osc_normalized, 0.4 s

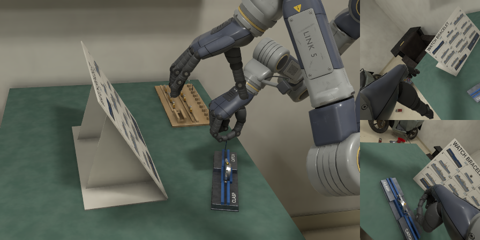R 414 51 98, 2 -3 -100, 82 57 0, 0, tips 18 39 106, 20 52 108, 6 44 68, -10 42 60, -21 40 55. L 437 322 341, 0 0 -100, -100 0 0, 96, tips 15 12 123, 21 -106 124, 4 -106 125, -13 -107 122, -28 -104 102. Base. Camera 370 1132 676, 13 -89 -44, -99 -16 3

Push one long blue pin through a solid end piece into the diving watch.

[-0.035, -0.001, -0.129, 0.020, 0.037, -0.001, 1.00, 0.000, 0.000, 0.000, 0.000, 0.000, 0.000, 0.000, 0.000, 0.000, 0.000, 0.000, 0.000, 0.000, 0.000, 0.000, 0.000, 0.000, 0.000, 0.000, 0.000, 0.000, -1.00, 0.000, 0.000, 0.000, 0.000, 0.000, 0.000, 0.000, 0.000, 0.000, 0.000, 0.000, 0.000, 0.000, 0.000, 0.000, 0.000, 0.000, 0.000]
